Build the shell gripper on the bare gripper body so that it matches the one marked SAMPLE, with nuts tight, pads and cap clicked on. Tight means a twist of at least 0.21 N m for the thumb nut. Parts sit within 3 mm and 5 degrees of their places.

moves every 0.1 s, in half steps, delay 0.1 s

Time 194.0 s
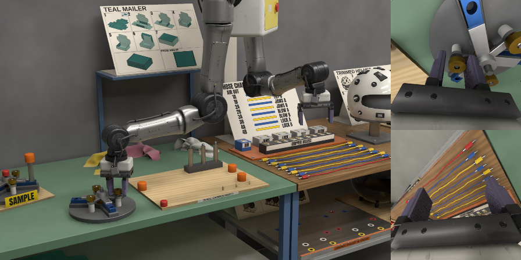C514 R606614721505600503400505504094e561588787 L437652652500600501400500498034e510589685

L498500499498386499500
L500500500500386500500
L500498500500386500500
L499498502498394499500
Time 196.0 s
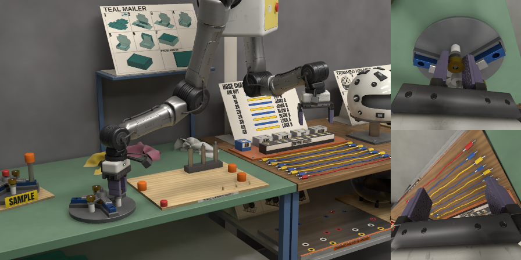C514 R606614721505600503400505504094e561588787 L437651652500600500459500409026e496585704

L499500502500614500500
L499500502499614502500
L501500503499614502500
L501500503499614502500
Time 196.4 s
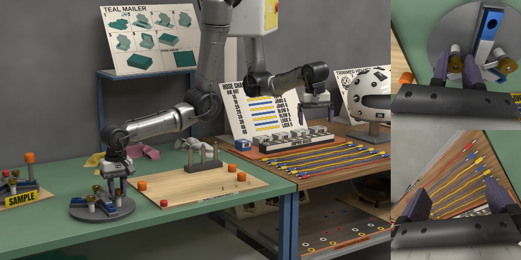C514 R606614721505600503400505504094e561589787 L436652651500600500405500469026e505589692

L501500503500614500500
L501500503500614500500
L502500504500614500500
L503500502500614500500
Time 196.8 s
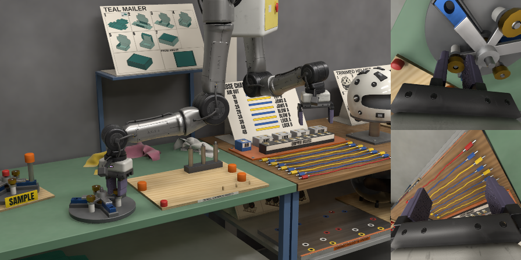C514 R606614721505600503400505504094e561589787 L436652651500600500414499550026e512589678

L503500502500614500500
L503500502500614500500
L503500502500614500500
L504500500499614502500
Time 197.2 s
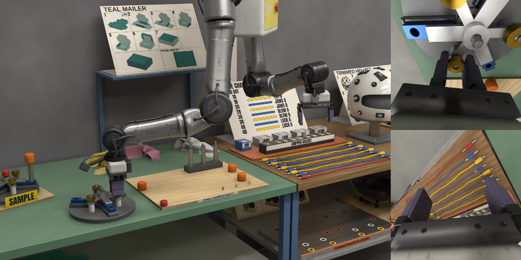C514 R606614721505600503400505504094e561589787 L436652652500600500480500598026e515586662

L504500500499614502500
L504500500500614500500
L503500499498616499500
L503500499498616499500
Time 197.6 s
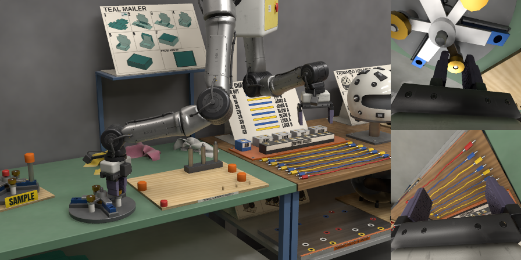C514 R606614721505600503400505504094e561589787 L436652652499600501559500581026e514580646

L503500499499614502500
L503500499499614502500e478464449
L501500498497614501500
L501498498499614502500
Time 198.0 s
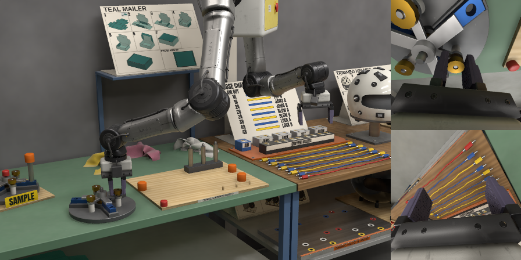C514 R606614721505600503400505504094e561589787 L436652652500600501599500510026e509573634

L501498498499614502500
L501498498499614502500e472466466
L501498498499614502500
L498498499499614502500
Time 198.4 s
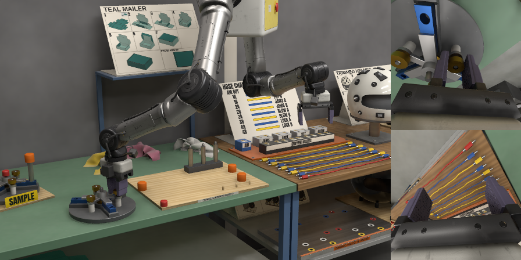C514 R606614721505600503400505504094e561589787 L436652652500600501574500433026e503565625

L498498499499614502500
L498498499499614502500
L500498500501606503514e476476485
L500498500501568503508
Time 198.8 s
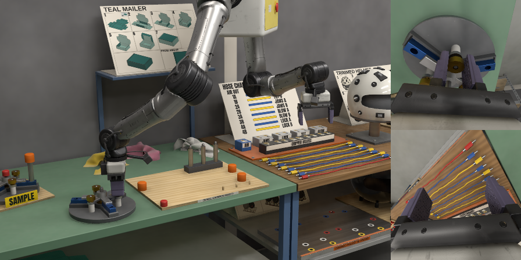C514 R606614721505600503400505504094e561589787 L437652652500600500500500400026e495558620

L499498502499526502500
L499498502500504500500
hold
hold
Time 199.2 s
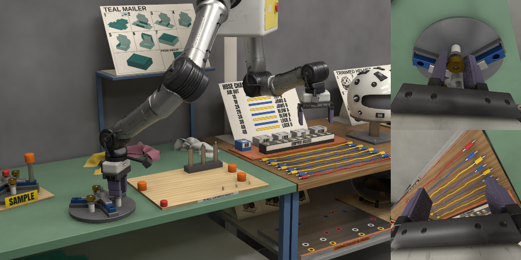C514 R606614721505600503400505504094e561588787 L437652652500600500470500405034e494556619

L498500499500492500500
L500500500500454500500
L500500500500412500500
L500500500500392500500e532528517
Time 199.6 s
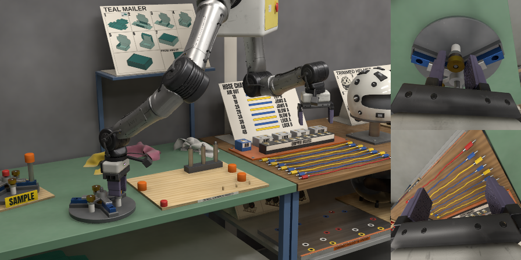C514 R606614721505600503400505504094e561588787 L436652652500600501483501401034e495557620

L500500500500388500500
L502502501500388500500
L500500500500388500500
L500500500500388500500e532536532
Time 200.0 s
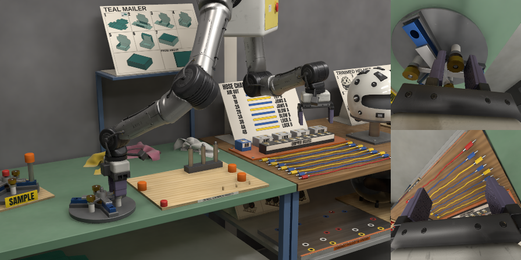C514 R606614721505600503400505504094e561588787 L436652652499600501559501419034e501563624

L500500500500388500500
L500502500501388498500
L498500499500388500500e528538546
L500500500500388500500
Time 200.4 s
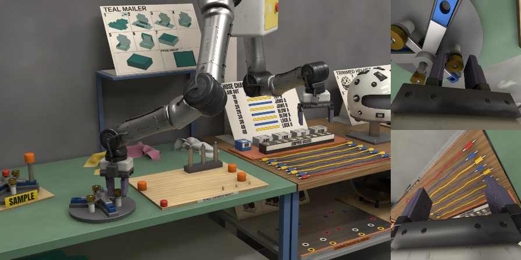C514 R606614721505600503400505504094e561588787 L437652652500600501599500489034e507570631

L501502503500388500500
L499500502500388500500
L498500499500388500500
L500500500500390500500e515534568
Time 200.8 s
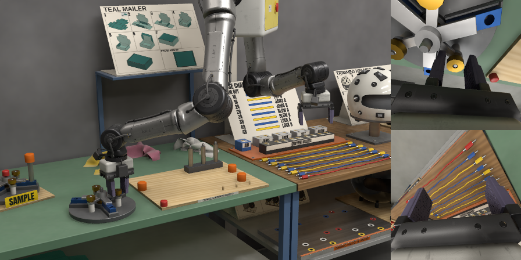C514 R606614721505600503400505504094e561589787 L436652652499600501576500565034e513578641

L500500500501390498500
L501500503501388498500
L500500500500388500500
L500500500500390500500
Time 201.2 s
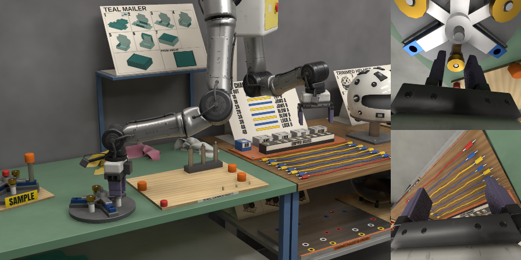C514 R606614721505600503400505504094e561589787 L436651652500600501504499600034e516584656

L500500500500388500500
L499500502498388499500
L499500502499388497500
L498500499500388500500
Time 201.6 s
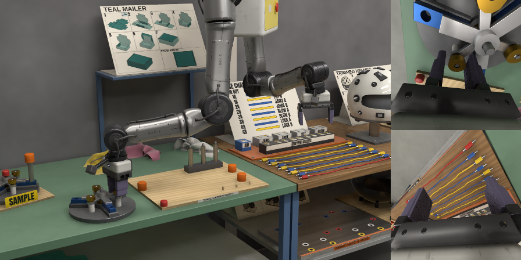C514 R606614721505600503400505504094e561589787 L437651652499600501430499571034e514588671

L498500499500388500500
L500500500500388500500
L499500502500390500500
L499500502500390500500
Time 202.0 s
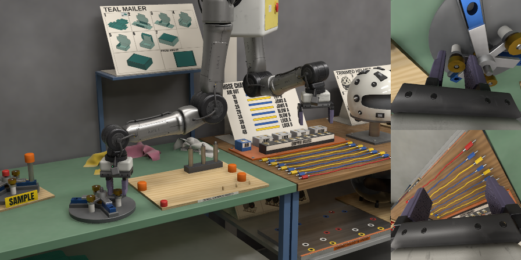C514 R606614721505600503400505504094e561589787 L437652652499600501400499496034e509589687

L500500500499396497500
L500500500499434497500
L498498499498474499500
hold
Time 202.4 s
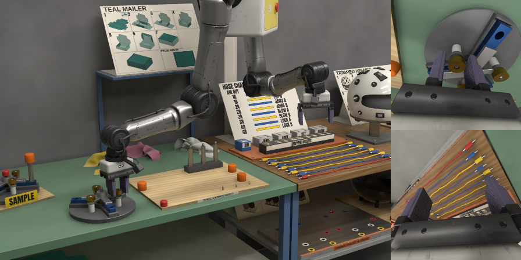C514 R606614722505600503400505504094e561589787 L436652652500600501425501434034e502587698

L500500500499502502485
hold
hold
hold
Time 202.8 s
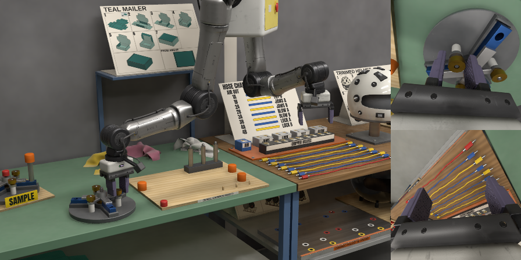C514 R606614721505600503400505504094e561589787 L437652652499600500426500433031e502587698

L502500501
L502500501501500498500
L502500501501500498492
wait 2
L502500501500546500500
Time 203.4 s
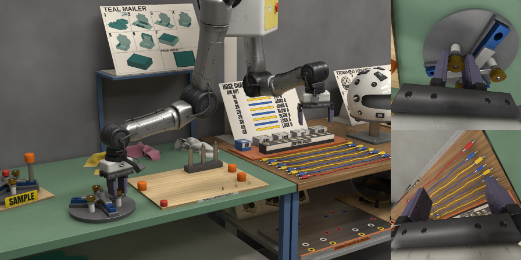C514 R606614721505600503400505504094e561589787 L436652652499600500426500433026e502587698

L502500501500592500500
L502500501500610500500
L502500501500612500500
L502500501500614500500
